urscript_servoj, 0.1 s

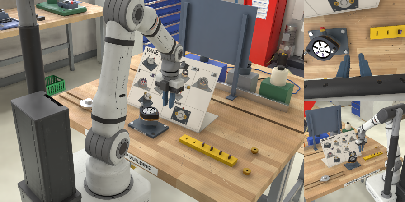R joints -15 8 122 1 50 8, 447 102 1010, 0 1 -100, 11 -99 -1, 19. Torso joints 481. Base. Camera -474 -720 1675, 63 62 -47, 72 -70 3
servoj([-0.2533, 0.1332, 2.1364, 0.0108, 0.8650, 0.1380])
rq_move(211)
set_torso([0.481])
set_base([0.000, 0.000, 0.0000])

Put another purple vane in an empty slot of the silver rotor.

servoj([-0.1182, 0.1695, 2.1422, 0.0023, 0.8243, 0.0082])
